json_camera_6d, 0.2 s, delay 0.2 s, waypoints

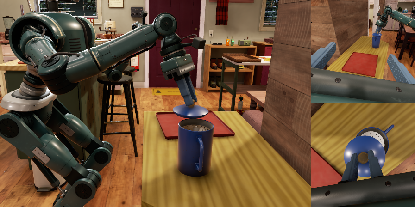R 96 -11 727, 35 93 9, -46 26 -85, 21. L -9 -341 1286, 38 35 -86, -90 33 -27, 110. Base. Camera 399, 1 -95 -30
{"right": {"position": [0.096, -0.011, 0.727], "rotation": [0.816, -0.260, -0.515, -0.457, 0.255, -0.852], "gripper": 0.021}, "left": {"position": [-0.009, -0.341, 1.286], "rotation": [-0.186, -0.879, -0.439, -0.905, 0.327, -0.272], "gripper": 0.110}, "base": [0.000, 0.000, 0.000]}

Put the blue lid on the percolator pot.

{"right": {"position": [0.096, -0.011, 0.727], "rotation": [0.821, -0.267, -0.504, -0.445, 0.253, -0.859], "gripper": 0.000}, "left": {"position": [-0.009, -0.341, 1.286], "rotation": [-0.186, -0.879, -0.439, -0.905, 0.327, -0.272], "gripper": 0.110}, "base": [0.000, 0.000, 0.000]}
